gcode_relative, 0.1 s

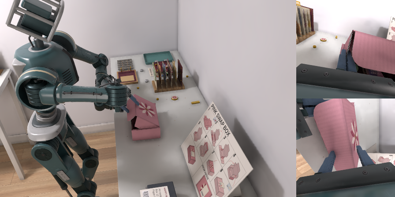R 410 8 156, 58 0 -82, 82 0 58, 60. L 431 126 95, 100 1 -8, 1 -100 2, 2. Base. Camera 431 -1210 1027, 4 83 -56, 99 -9 -6

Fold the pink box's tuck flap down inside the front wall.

T1 G91 G1 X-2.4 Y0.0 Z9.7 A0.0 B0.0 C0.0 S59.8
T2 G91 G1 X0.0 Y0.0 Z0.0 A0.0 B0.0 C0.0 S0.3
